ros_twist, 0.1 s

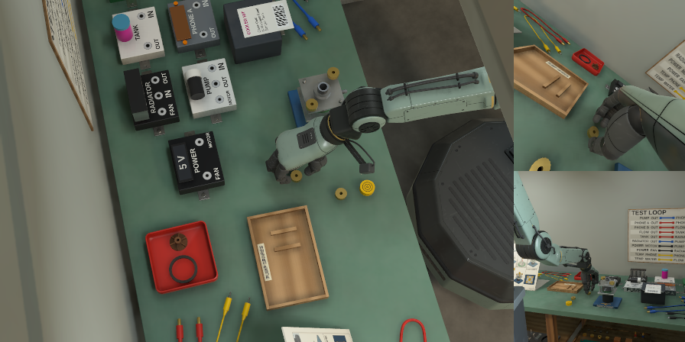R 649 -250 34, 0 0 -100, 92 -39 0, 30, tips 19 32 149, 30 80 150, 8 81 150, -13 48 80. Base. Camera 1046 186 1591, -20 -29 -94, -84 54 1

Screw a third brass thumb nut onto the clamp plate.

twist: {linear: {x: 0.003, y: -0.001, z: -0.044}, angular: {x: 0.00, y: 0.00, z: 0.00}}
gripper: {position: 0.030}
thumb: {thumb_x: 0.000, thumb_y: 0.000, thumb_z: 0.000}
index: {index_x: 0.000, index_y: 0.000, index_z: 0.000}
middle: {middle_x: 0.000, middle_y: 0.000, middle_z: 0.000}
ring: {ring_x: 0.000, ring_y: 0.000, ring_z: 0.000}
cmd_vel: {linear: {x: 0.000, y: 0.000}, angular: {z: 0.00}}
